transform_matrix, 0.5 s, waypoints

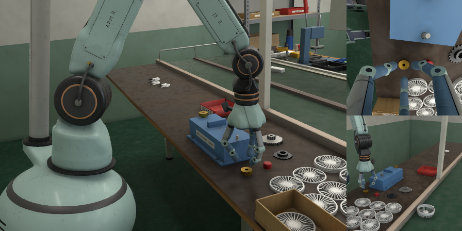R 299 -206 54, 0 0 -100, 79 -62 0, 37, tips 0 -26 146, 23 13 147, -23 13 146. Camera -306 -776 466, 53 78 -33, 82 -58 -7
matrix: 0.615 0.788 -0.002 0.299 0.788 -0.615 0.001 -0.206 -0.001 -0.003 -1.000 0.054; gripper: 0.037; thumb: 0.000 -0.026 0.146; index: 0.023 0.013 0.147; middle: -0.023 0.013 0.146

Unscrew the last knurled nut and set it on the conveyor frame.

matrix: 0.868 0.496 -0.004 0.319 0.496 -0.868 0.003 -0.148 -0.002 -0.005 -1.000 0.115; gripper: 0.038
